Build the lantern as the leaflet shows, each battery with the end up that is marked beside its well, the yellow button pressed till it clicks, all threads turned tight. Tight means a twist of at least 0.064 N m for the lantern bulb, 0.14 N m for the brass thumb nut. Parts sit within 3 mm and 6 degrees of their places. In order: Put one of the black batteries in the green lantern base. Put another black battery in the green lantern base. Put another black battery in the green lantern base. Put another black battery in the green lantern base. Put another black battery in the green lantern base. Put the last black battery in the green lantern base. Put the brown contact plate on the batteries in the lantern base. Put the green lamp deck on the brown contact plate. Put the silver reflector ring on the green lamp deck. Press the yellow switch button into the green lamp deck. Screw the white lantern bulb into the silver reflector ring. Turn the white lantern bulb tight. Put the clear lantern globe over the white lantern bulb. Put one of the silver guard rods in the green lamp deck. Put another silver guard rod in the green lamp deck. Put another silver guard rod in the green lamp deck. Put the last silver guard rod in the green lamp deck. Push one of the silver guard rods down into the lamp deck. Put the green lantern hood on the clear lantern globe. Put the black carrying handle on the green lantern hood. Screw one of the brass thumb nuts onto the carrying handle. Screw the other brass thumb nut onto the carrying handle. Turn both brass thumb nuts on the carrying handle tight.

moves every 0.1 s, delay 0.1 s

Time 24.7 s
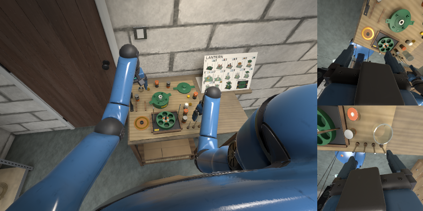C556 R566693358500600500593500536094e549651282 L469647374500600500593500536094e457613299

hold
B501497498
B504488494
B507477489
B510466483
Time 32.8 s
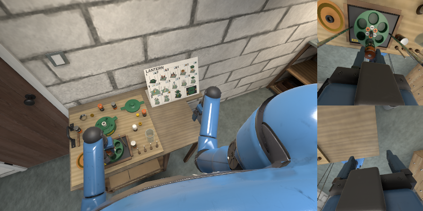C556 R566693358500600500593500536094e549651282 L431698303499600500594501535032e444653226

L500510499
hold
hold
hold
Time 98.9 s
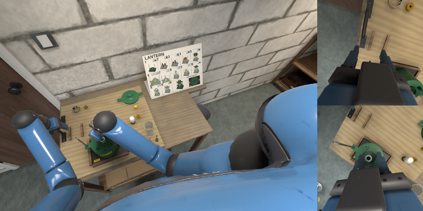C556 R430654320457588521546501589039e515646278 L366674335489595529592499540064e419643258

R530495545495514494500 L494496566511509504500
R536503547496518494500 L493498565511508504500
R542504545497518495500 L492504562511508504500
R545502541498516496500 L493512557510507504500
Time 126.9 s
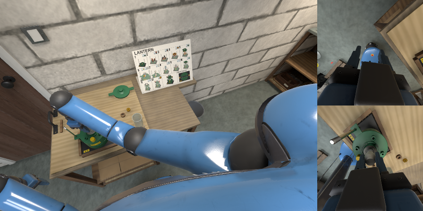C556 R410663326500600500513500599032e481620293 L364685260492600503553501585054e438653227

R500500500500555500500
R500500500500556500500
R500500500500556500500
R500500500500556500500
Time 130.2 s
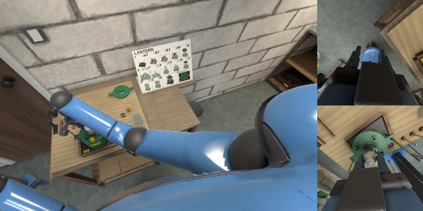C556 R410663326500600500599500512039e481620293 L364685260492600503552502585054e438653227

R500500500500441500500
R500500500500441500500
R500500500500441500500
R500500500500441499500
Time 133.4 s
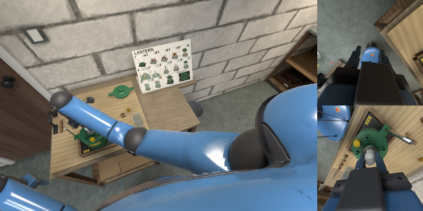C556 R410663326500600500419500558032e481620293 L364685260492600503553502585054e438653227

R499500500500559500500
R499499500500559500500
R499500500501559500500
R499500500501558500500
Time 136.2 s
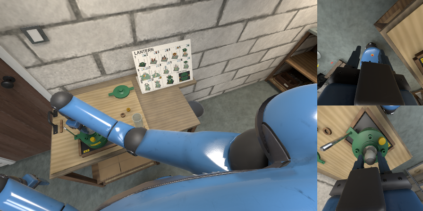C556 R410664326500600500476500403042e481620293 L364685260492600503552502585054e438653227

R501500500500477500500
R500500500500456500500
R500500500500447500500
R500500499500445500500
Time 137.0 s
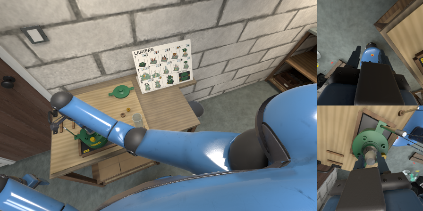C556 R410664326500600500591500459039e481620293 L364685260492600503553502585054e438653227

R501500500500446500500
R500500500500446500500
R500499500500445500500
R500499500500445500500
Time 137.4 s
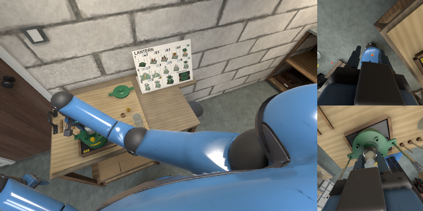C556 R410664326500600500592500540039e481620293 L364685260492600503552502585054e438653227

R500500500500445500500
R500500500500445500500
R500500500500445500500
R501500500501449500500
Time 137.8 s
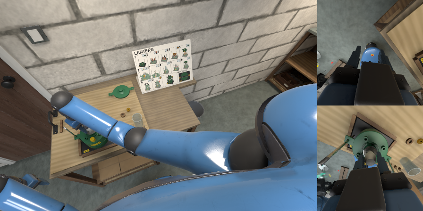C556 R410664326500600500532500595039e481620293 L364685260492600503552502585054e438653227

R501500500501468500500
hold
hold
R500499500500500500500
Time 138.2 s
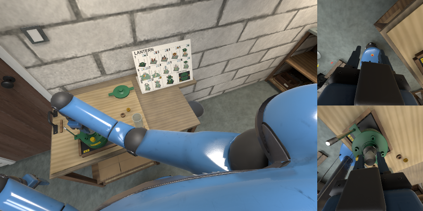C556 R410664326500600500504500600039e481620293 L364685260492600503552502585054e438653227

hold
R500500500500500500490
hold
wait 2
R500499500500504500500
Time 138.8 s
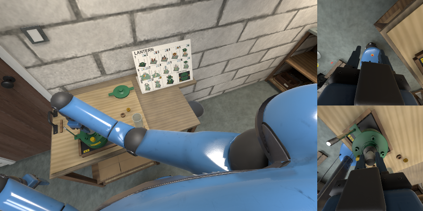C556 R410664326500600500504500600032e481620293 L364685260492600503552502585054e438653227

R500499500500523500500
R500499500500543500500
R500500500500552500500
R500500500500554500500
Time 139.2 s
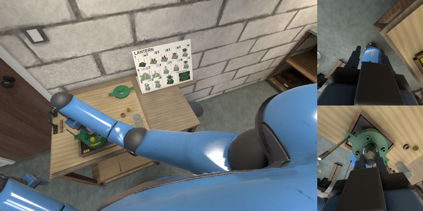C556 R410664326500600500546500589032e481620293 L364685260492600503552502585054e438653227

R500500500500554500500
R500500500499554500500
R500499500500554500500
R500500500500554500500
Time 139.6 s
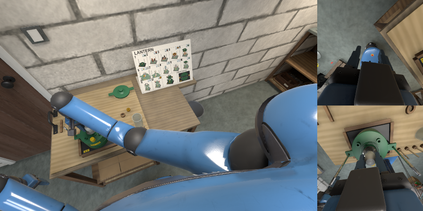C556 R410664326500600500596500526032e481620293 L364685260492600503553502585054e438653227

R500500500500554501500
R500500500500554501500
R500499500500554500500
R500499500500554500500
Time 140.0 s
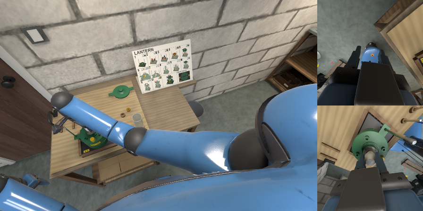C556 R410664326500600500579500439032e481620293 L364685260492600503552502585054e438653227

R499500500500554500500
R499500500501552500500
R499500501501533500506
R499500501500512501500
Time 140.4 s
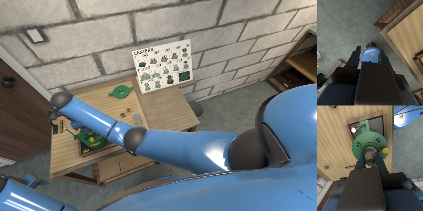C556 R410664326500600500527500404032e481620293 L364685260492600503552502585054e438653227

hold
hold
hold
hold
R499500501500501500528
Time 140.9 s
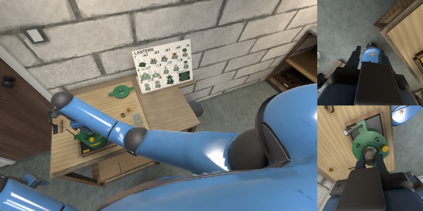C556 R410664326500600500523500403032e481620293 L364685260492600503553502585054e438653227

hold
R500500500
hold
R501495499
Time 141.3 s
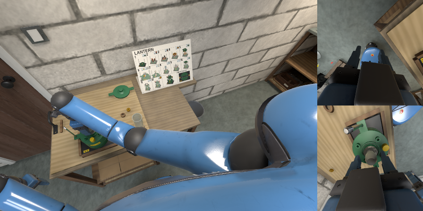C556 R410664326500600500522500402060e481620293 L364685260492600503552502585054e438653227

R501487499
R501483501501499500500
R504484502502498501500
R515490507504495503500
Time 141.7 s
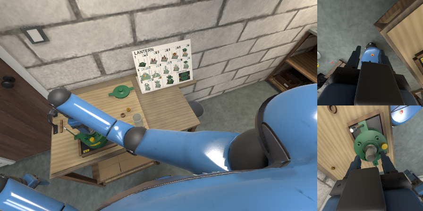C556 R411658326499600501523501403060e481620293 L364685260492600503553502585054e438653227

R530497514508489505500
R543502520512483506500
R552507524515478505500
R556512527516474500500
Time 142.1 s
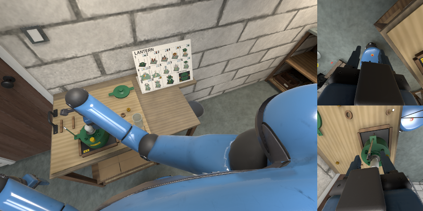C556 R428658334489598516545520413060e498635290 L364685260492600503553501585054e438653227

R555516528516470494500
R555517527515467488500
R557515524513465482500
R554511517510467478500
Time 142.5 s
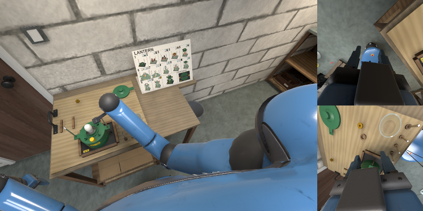C556 R452665346492594532583525450060e515645285 L364685260492600503553501585054e438653227

R546506510506471477500
R534506505502479481500
R520509502501488488500
R509509500500494494500
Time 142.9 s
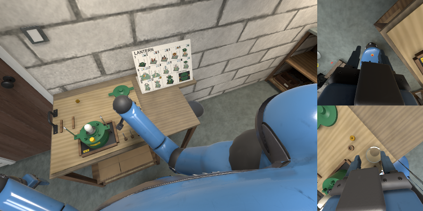C556 R467668349505593537598502481060e521648282 L364685260492600503553502585054e438653227

R503504500500498497500
hold
hold
R500500500500500500518
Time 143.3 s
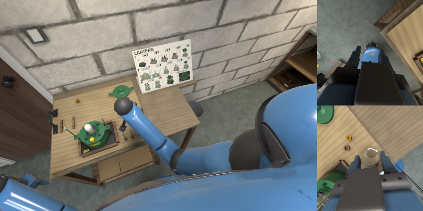C556 R468669349507593537598500483060e522648282 L364685260492600503553502585054e438653227

hold
hold
hold
hold
hold
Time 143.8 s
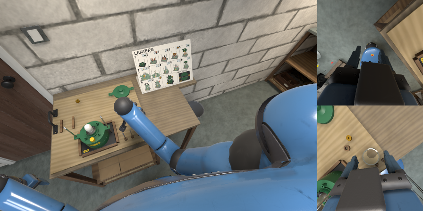C556 R468669349507593537598500483078e522648282 L364685260492600503553502585054e438653227

R500501500
R500508500
R500515500
R500517499
R500516499
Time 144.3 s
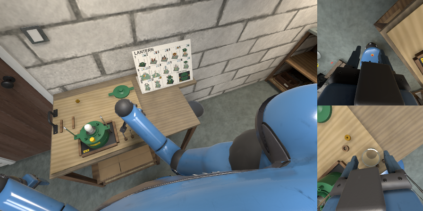C556 R468675349507593537598500483078e523648280 L364685260492600503553502585054e438653227

R500514500
R500511500
R500510500
R500509500
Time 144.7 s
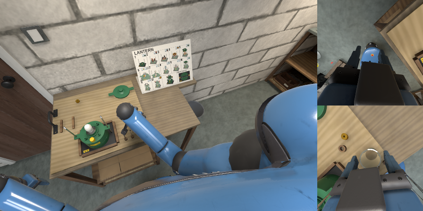C556 R468680349507593537598500483078e524649280 L364685260492600503553502585054e438653227

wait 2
R500500500
hold
R500500500500500500472
hold
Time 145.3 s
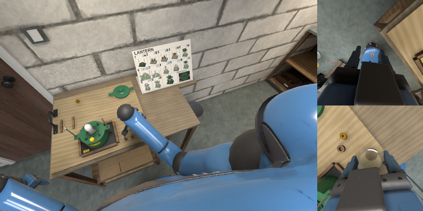C556 R468682349507593537598500483078e525649279 L364685260492600503553502585054e438653227

hold
hold
hold
hold
hold
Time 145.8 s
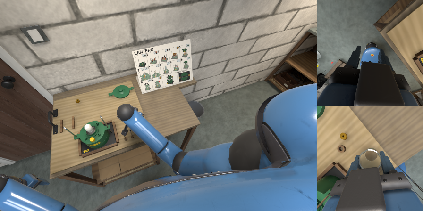C556 R468682349507593537598500483057e524649279 L364685260492600503553502585054e438653227

hold
R499500499500500501492
R495493499501498502500
R488485500502495504500
R474474500504490506500
R462465500505485507500
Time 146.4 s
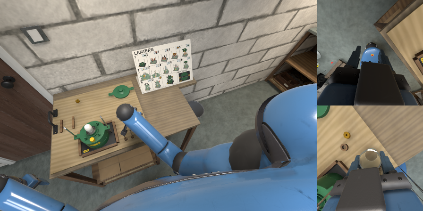C556 R464677349501592539599504488057e523649279 L364685260492600503552502585054e438653227

R455459501504482505500
R453457502502481502500
R453455502501480500500
R454455501501480499500
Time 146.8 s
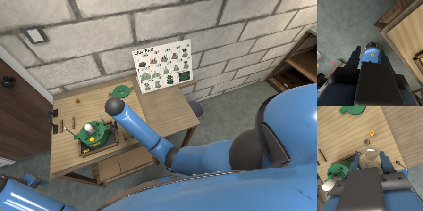C556 R447662349486590542599510512057e514645284 L364685260492600503552502585054e438653227

R454457496502479498500
R454460487501479497500
R456467474500479496500
R460474463499480495500
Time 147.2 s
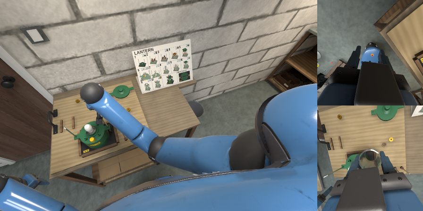C556 R427643347476590537590506543057e498635291 L364685260492600503552502585054e438653227

R467485460499483495500
R474495462498486496500
R484507473498490497500
R492517486499495498500
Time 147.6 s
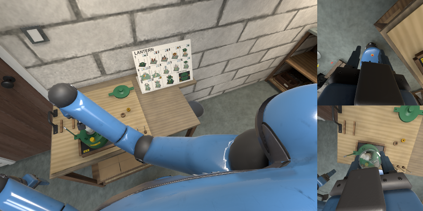C556 R411636329474592528575501566057e487628287 L364686260492600503552502585054e438653227

R498525495
R500528499
R500526500
R501520500
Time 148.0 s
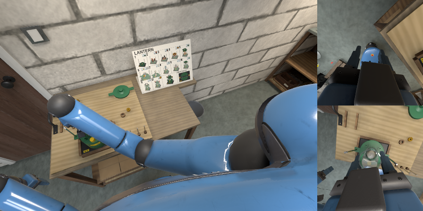C556 R409646327475593527573500568057e489630285 L364685260492600503553502585054e438653227

R501510500
R500503500500499500500
R500500500
hold
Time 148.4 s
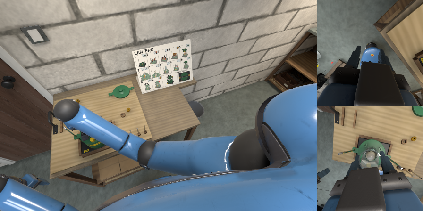C556 R409652327475593527573500569057e491632285 L364685260492600503552502585054e438653227

hold
R500502499
R499505499501500501500
R500506499
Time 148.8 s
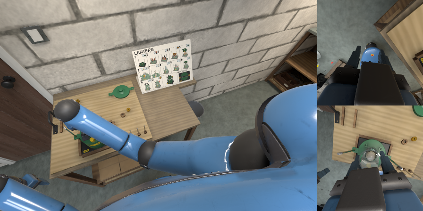C556 R409652327474593527573500569057e491632284 L364685260492600503552502585054e438653227

R500504500
R500505500
R500507500
R501508500
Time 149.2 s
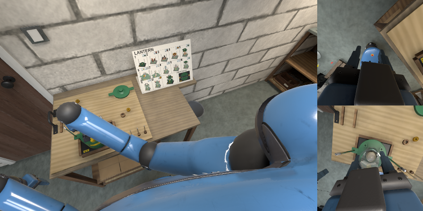C556 R409656327474592528573500569057e493634284 L364685260492600503552502585054e438653227

R501508500
hold
R500501500
hold
